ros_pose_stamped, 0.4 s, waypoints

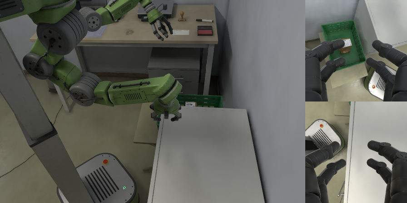R 330 -364 1012, 22 33 -92, 78 -63 -4, 47, tips 18 -35 146, 18 28 146, -18 28 146, -18 -28 146. L 661 30 1101, 16 -62 -77, -88 -45 18, 46, tips 18 35 146, 18 -28 146, -18 -28 146, -18 28 146. Camera -95 -912 1746, 40 61 -68, 79 -60 -7
right_pose: {position: {x: 0.3297, y: -0.3641, z: 1.0120}, orientation: {x: -0.885, y: -0.418, z: -0.175, w: 0.107}}
right_gripper: {position: 0.0466}
right_thumb: {thumb_x: 0.0184, thumb_y: -0.0349, thumb_z: 0.1461}
right_index: {index_x: 0.0184, index_y: 0.0277, index_z: 0.1459}
right_middle: {middle_x: -0.0184, middle_y: 0.0280, middle_z: 0.1459}
right_ring: {ring_x: -0.0184, ring_y: -0.0276, ring_z: 0.1459}
left_pose: {position: {x: 0.6610, y: 0.0298, z: 1.1007}, orientation: {x: 0.817, y: -0.464, z: 0.236, w: 0.246}}
left_gripper: {position: 0.0464}
left_thumb: {thumb_x: 0.0184, thumb_y: 0.0347, thumb_z: 0.1459}
left_index: {index_x: 0.0184, index_y: -0.0277, index_z: 0.1460}
left_middle: {middle_x: -0.0184, middle_y: -0.0277, middle_z: 0.1460}
left_ring: {ring_x: -0.0184, ring_y: 0.0277, ring_z: 0.1460}

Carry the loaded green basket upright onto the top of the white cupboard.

right_pose: {position: {x: 0.3471, y: -0.3720, z: 1.0135}, orientation: {x: -0.876, y: -0.448, z: -0.157, w: 0.086}}
right_gripper: {position: 0.0503}
right_thumb: {thumb_x: 0.0184, thumb_y: -0.0331, thumb_z: 0.1466}
right_index: {index_x: 0.0184, index_y: 0.0333, index_z: 0.1470}
right_middle: {middle_x: -0.0184, middle_y: 0.0326, middle_z: 0.1470}
right_ring: {ring_x: -0.0184, ring_y: -0.0332, ring_z: 0.1470}
left_pose: {position: {x: 0.6655, y: 0.0325, z: 1.0970}, orientation: {x: 0.821, y: -0.460, z: 0.241, w: 0.236}}
left_gripper: {position: 0.0502}
left_thumb: {thumb_x: 0.0184, thumb_y: 0.0336, thumb_z: 0.1470}
left_index: {index_x: 0.0184, index_y: -0.0332, index_z: 0.1471}
left_middle: {middle_x: -0.0184, middle_y: -0.0332, middle_z: 0.1471}
left_ring: {ring_x: -0.0184, ring_y: 0.0332, ring_z: 0.1471}
